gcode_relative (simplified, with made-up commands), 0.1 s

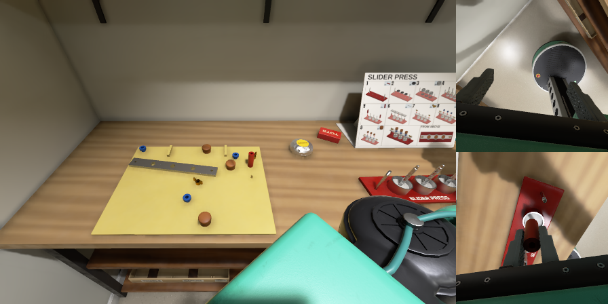R -10 -906 183, 1 0 -100, -99 13 -1, 21. L 349 351 329, 0 0 -100, 0 -100 0, 110. Base. Head -37 42. Camera 117 -52 529, 60 -45 -66, -61 -80 0

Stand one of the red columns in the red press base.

T1 G91 G1 X-7.5 Y-8.2 Z-6.8 A0.0 B0.0 C-0.5 S10.4
